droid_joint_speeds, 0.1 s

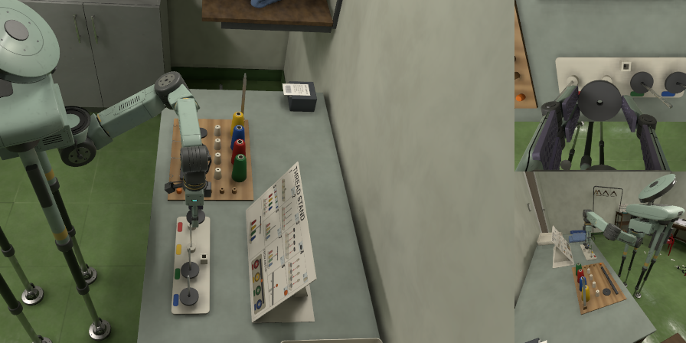R joints -4 112 77 104 65 96 97, 507 -365 984, 0 0 -100, -35 -94 0, 56. Torso joints 615. Base. Camera 230 -1210 2187, 33 58 -74, 91 -41 8

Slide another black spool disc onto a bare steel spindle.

[0.09, 0.01, 0.02, 0.07, -0.01, -0.05, -0.14, 0.60, 0.000, 0.000, 0.000, 0.00]
